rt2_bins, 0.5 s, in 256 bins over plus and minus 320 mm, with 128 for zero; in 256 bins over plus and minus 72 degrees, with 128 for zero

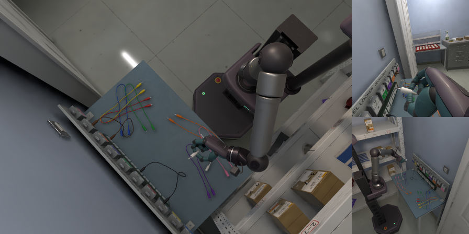R 505 70 440, 72 -26 -64, -20 -96 17, 0, tips 17 35 106, 19 57 108, 7 45 63, -11 43 56, -22 41 51. Base. Camera 570 37 1497, -10 -11 -99, -74 68 0

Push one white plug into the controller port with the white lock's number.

0 147 95 81 143 141 136 255 128 128 128 128 128 128 128 128 128 128 128 128 128 128 128 128 128 128
